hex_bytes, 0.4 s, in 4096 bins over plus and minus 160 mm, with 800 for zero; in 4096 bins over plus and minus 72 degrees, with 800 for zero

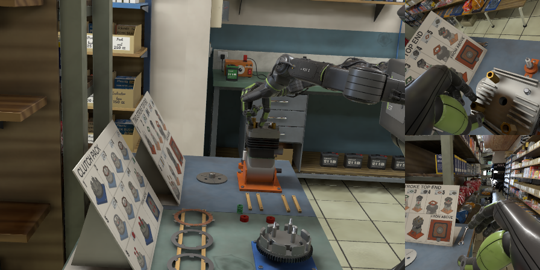R 217 397 1910, -48 62 -62, -85 -49 18, 47, tips 15 16 124, 21 78 126, 4 78 126, -13 78 122, -28 80 109. L 193 389 1564, 1 100 0, 83 -1 -56, 10, tips 15 -29 124, 15 -65 125, 6 -43 74, -10 -40 65, -21 -39 59. Base. Camera 611, 1 27 96, 100 -5 0

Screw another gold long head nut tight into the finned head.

8008008008008008008318008008008008008008008008008008008008008008007FE8008038018083BBFB68007BC8017F985E802800800800800800800800800800800800800
